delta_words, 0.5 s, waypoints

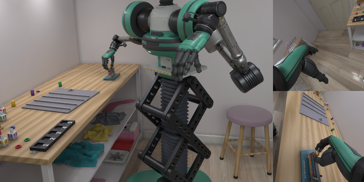R -220 489 2064, -1 100 1, -75 -1 -67, 20, tips 15 30 124, 24 65 125, 7 64 125, -10 40 66, -21 39 60. L 158 243 917, 0 100 0, 79 0 62, 96, tips 15 12 123, 21 -106 124, 4 -106 125, -13 -107 122, -28 -104 102. Base. Camera 576, -1 31 95, 100 4 0

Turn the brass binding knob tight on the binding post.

R right 1 down 2 cw 28 close 17t500508498i499496499m499497498r500501496l501500496 L right 1 tipaway 0 B500500501
